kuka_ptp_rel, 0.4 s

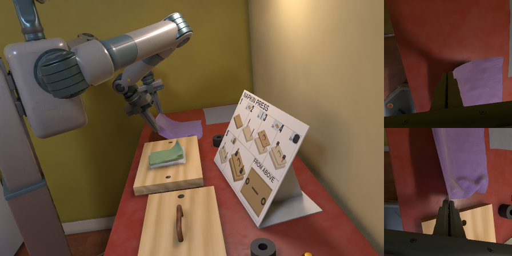R joints 100 -9 -120 121 -115 76 -89, 443 81 85, 41 -5 -91, 63 -70 32, 2. L joints 99 53 -121 114 80 -58 121, 575 293 83, 15 -9 -98, 84 -51 18, 2. Torso joints 753. Base. Camera -67 -1121 565, 47 81 -36, 83 -54 -14

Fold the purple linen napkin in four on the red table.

R: PTP_REL {A1 -7.60, A2 -4.07, A3 -0.01, A4 -2.05, A5 -3.80, A6 8.45, A7 3.36}
R: GRIP(0.2)
L: PTP_REL {A1 -2.69, A2 3.53, A3 -2.18, A4 3.14, A5 -6.99, A6 3.54, A7 2.62}
L: GRIP(0.0)
SET_torso({t1 -3.4})
